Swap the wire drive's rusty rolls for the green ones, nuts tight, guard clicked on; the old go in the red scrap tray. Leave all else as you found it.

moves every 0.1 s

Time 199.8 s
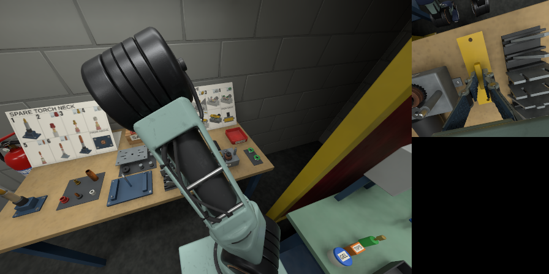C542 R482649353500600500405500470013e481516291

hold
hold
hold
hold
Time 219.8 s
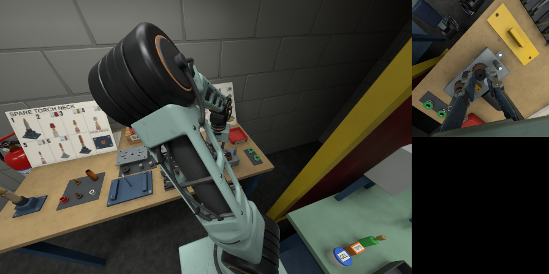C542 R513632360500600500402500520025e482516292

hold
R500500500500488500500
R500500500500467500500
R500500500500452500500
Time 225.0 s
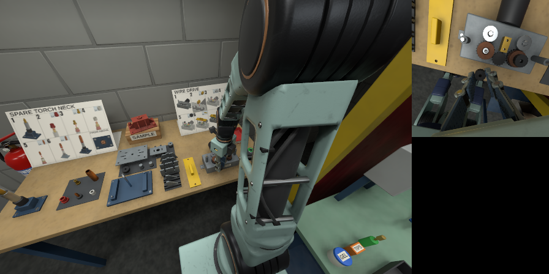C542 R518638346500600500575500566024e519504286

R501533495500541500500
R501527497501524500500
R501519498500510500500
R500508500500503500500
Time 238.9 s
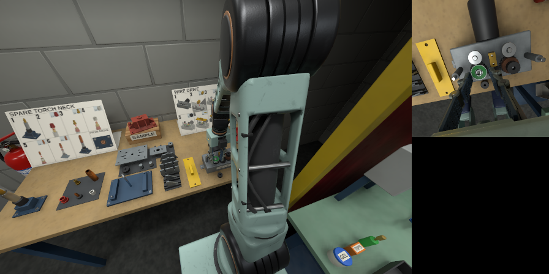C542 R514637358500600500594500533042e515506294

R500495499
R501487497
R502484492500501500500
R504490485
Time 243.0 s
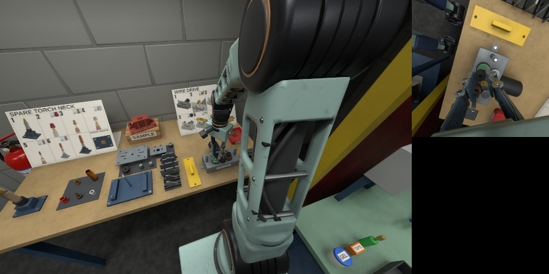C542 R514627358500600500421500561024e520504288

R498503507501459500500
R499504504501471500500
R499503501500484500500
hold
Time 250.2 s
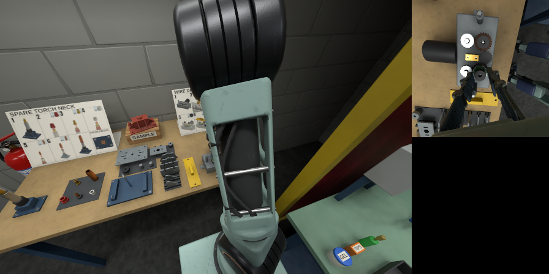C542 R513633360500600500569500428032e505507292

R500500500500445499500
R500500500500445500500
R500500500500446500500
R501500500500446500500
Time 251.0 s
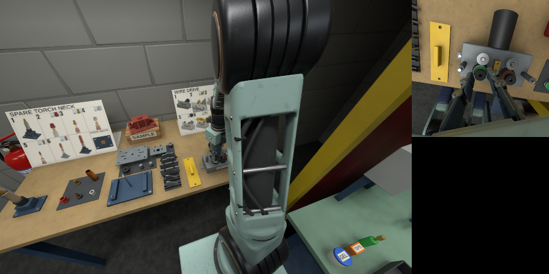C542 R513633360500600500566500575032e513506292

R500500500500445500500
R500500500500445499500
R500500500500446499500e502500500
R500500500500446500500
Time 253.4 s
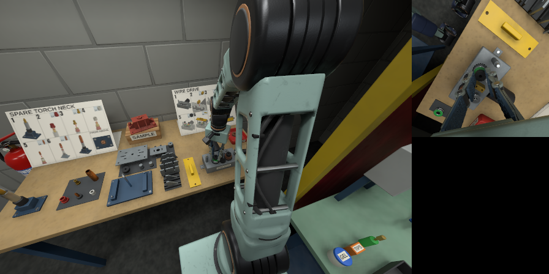C542 R513633360500600500407500537024e518506293

R501500500500555500500
R501500500500555501500
R501500500500555501500
R501500500500555500500
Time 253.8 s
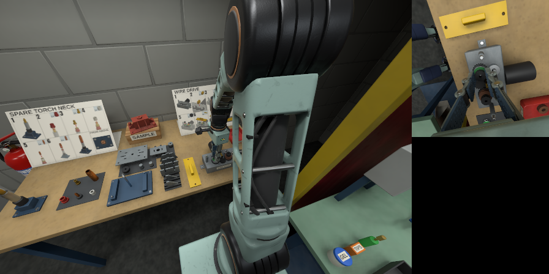C542 R513633360500600500474500597024e517506292

R501500500500555500500
R501500500500555500500
R501500500499555501500e491501500
R501500500500554501500
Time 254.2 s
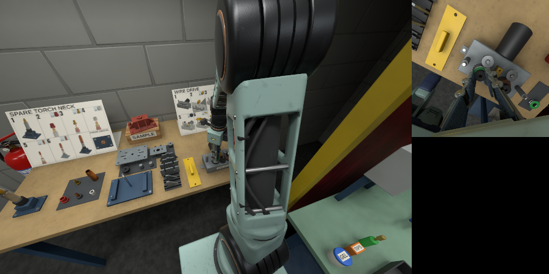C542 R513633360500600500545500589024e514506292

R501500499499554500500
R501500499499555500500
R501500499499555500500
R501500499499555500500
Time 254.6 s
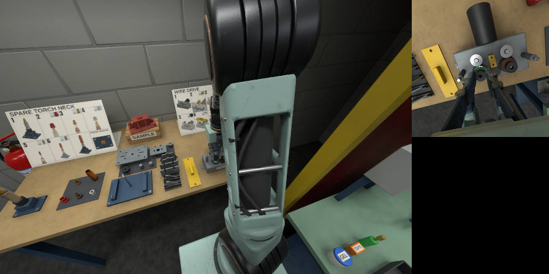C542 R513633360500600500598500518024e511506292

R501500499500555501500
R500500499500555501500
R500500499499555501500
R500500499499555501500e488502500
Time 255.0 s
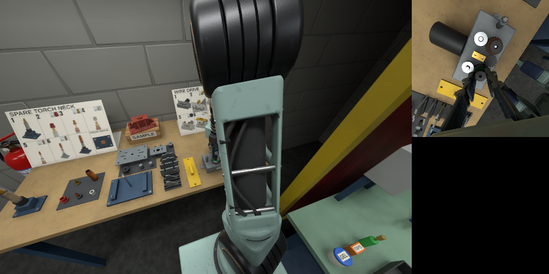C542 R513633360500600500579500439024e508507292

R500500499500555501500
R500500500500554500500
R499500500500554500500
R499500500500555500500
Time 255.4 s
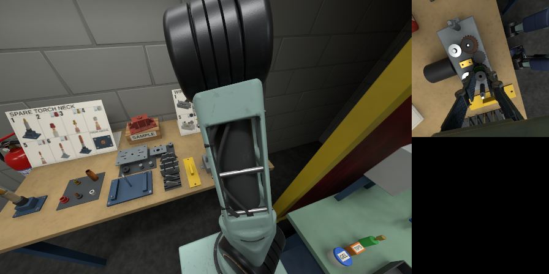C542 R513633360500600500509500400024e502508292

R499500500500555500500
R499500500500555501500e482505500
R499500501500555501500
R499500501500555500500
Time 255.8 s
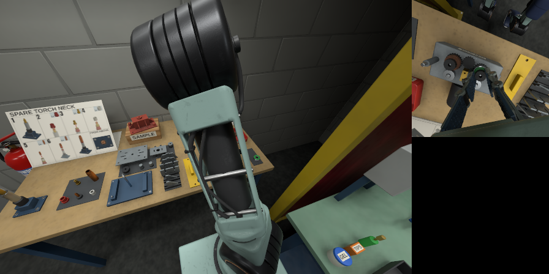C542 R513633360500600500433500426024e495510292

R499500501500554500500
R499500501500555500500
R499500501499555500500
R500500501499555501500e468518503
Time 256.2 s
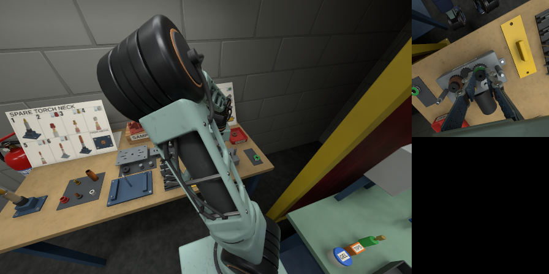C542 R513633360500600500400500499024e485514292

R500500501500550500500e457527504
R500500502500532500500e466523503
hold
hold
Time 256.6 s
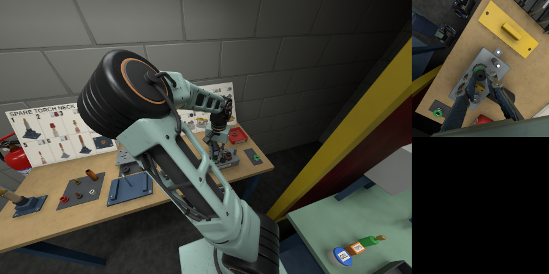C542 R513632360499600500407500537024e473522293

hold
R500500502500500499510
R500500502500500499509
R500500501
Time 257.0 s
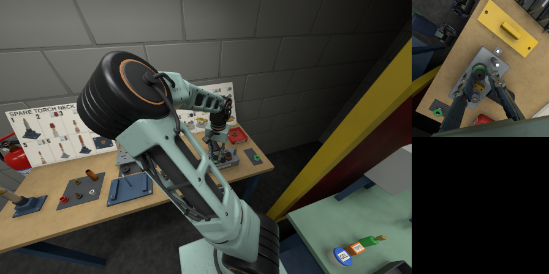C542 R513632360500600500407500538033e473522293

R500500499500499500500
R500500499500487500500
R501500500500465500500
R501500500500450500500
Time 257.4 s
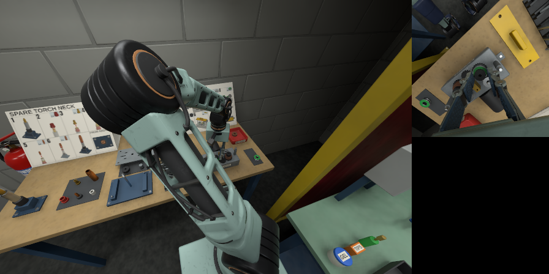C542 R513632360500600500400500504033e476520293

R500500500501446500500
R499500500501446500500
R500499500500446500500
R501499500500446500500
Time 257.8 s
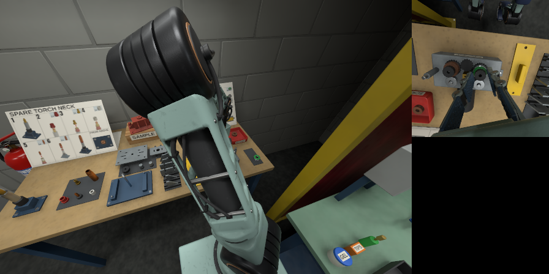C542 R513632360500600500429500430033e488513292

R500500500500445500500
R500500500500445500500
R500500500501446500500
R500499500501445500500
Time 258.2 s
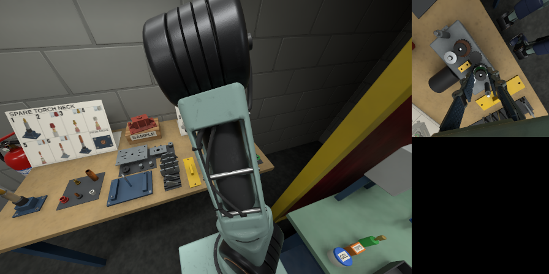C542 R513632360500600500504500400033e498509292

R500499500500445500500
R500500500500446500500
R500501500500446500500
R500500500500445500500
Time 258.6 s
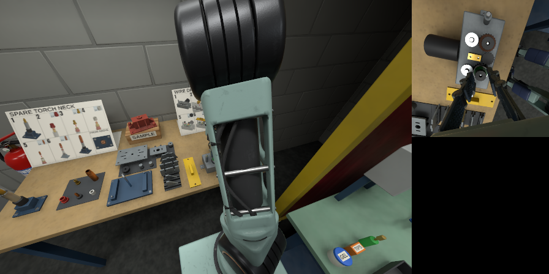C542 R513632360500600500577500436033e505508292

R500500500500446500500e507498500
R500500500501446500500
R500500500501445500500
R501499500500446499500
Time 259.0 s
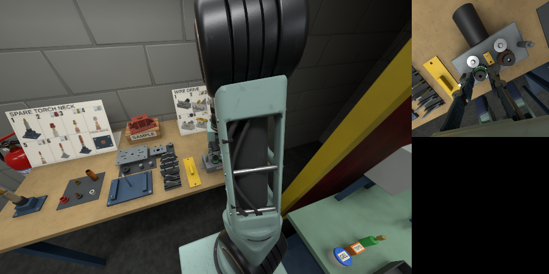C542 R513632360500600500599500512033e509507292

R500500500500446499500
R500500500500445500500
R500500500500446500500
R500500500500446500500
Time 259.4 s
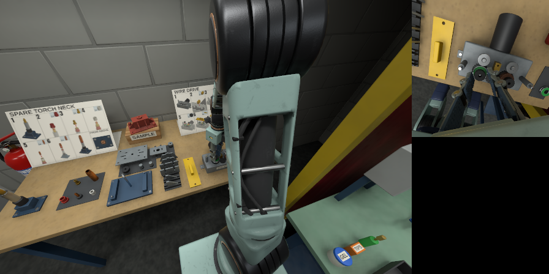C542 R513632360500600500558500581033e512506292

R500500500500446500500
R500500500500445500500
R500500500501445500500
R500500500501445500500
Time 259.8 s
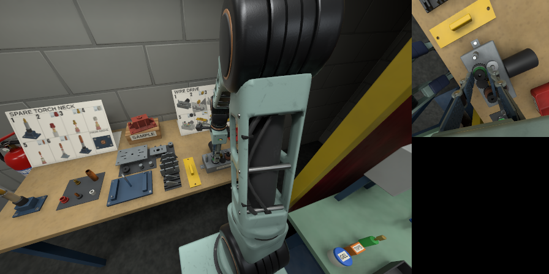C542 R513632360500600500479500598033e515506293

R500500499500445499500
R500500500500446499500
R500500500500446500500
R500500500500445500500e502499500
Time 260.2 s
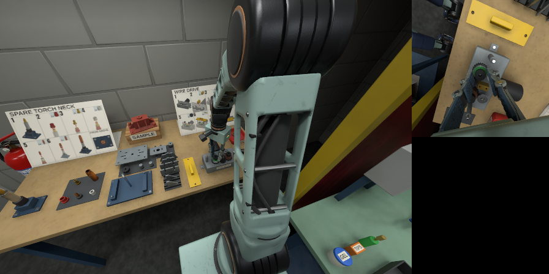C542 R513632360500600500414500551033e518506293

R500500500500446500500
R500500500500458500500
R501500500500480500500
hold
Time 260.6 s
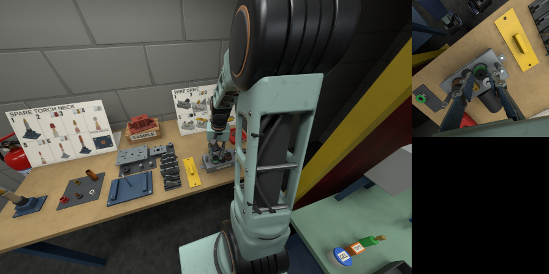C542 R513633360500600500400500504033e518506293

hold
hold
R500500500500500500467
hold
hold
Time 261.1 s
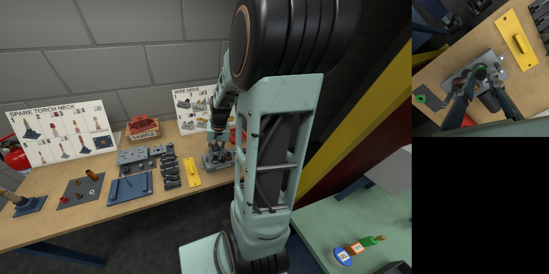C542 R513633360500600500400500504025e518506293

hold
hold
hold
R500500500500512500500
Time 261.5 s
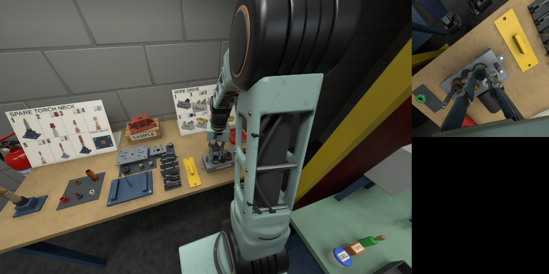C542 R513633360500600500400500507024e518506293

R500500500500534500500
R500500500500550500500
R500500500500555500500
R500500500500555500500
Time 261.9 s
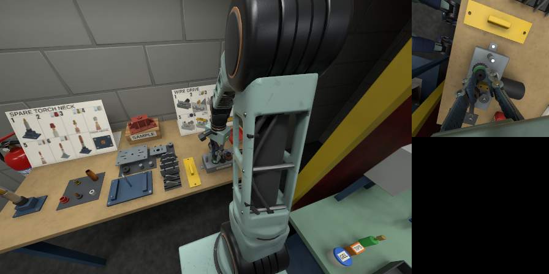C542 R513633360500600500430500572024e517506293

R500500500500554500500
R500500500500554501500
R500500500500555501500
R500500501500555500500
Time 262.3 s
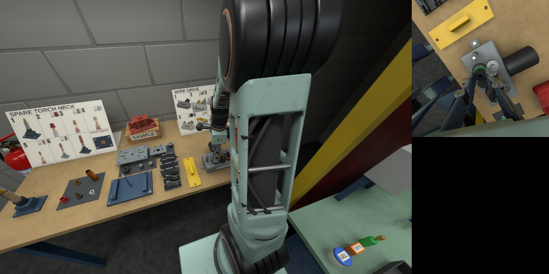C542 R513633360500600500505500600024e515506293

R500500501500555500500
R500500501500555500500
R500500501500555501500
R500500501500555501500
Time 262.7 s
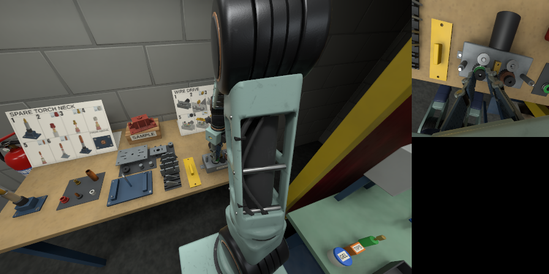C542 R513633360500600500570500572024e513506292

R500500501500555500500
R500500501500554501500
R500500501500555501500
R500500501500555501500e489502500
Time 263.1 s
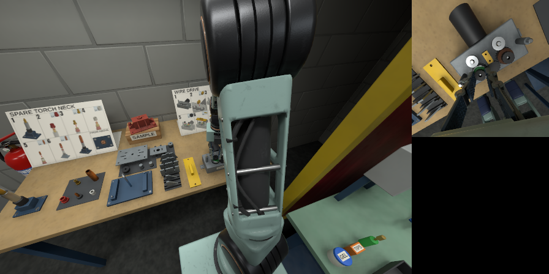C542 R513633360500600500599500487024e510507292

R500500501500555501500
R500500501500555501500
R500500501500555501500
R500500501500555500500
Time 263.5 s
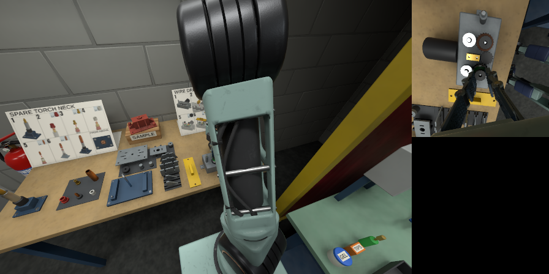C542 R513633360500600500557500418024e505507292

R500500501500554500500
R501501501500555500500
R501501501500555500500e483504499
R500501501500555500500
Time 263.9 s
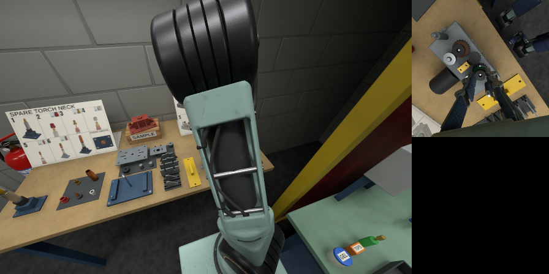C542 R513633360500600500479500402024e500509292

R500501501500555500500
R500501501500555500500
R500501501500554500500
R500501500499555500500
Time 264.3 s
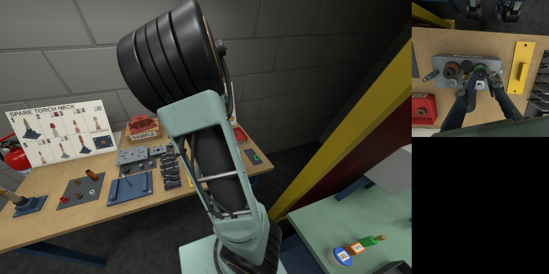C542 R513633360500600500413500450024e492511292

R500501500499554500500
R500501500500555500500e471515502
R500502500500556500500e458525504
R500501500500543500500e458528504
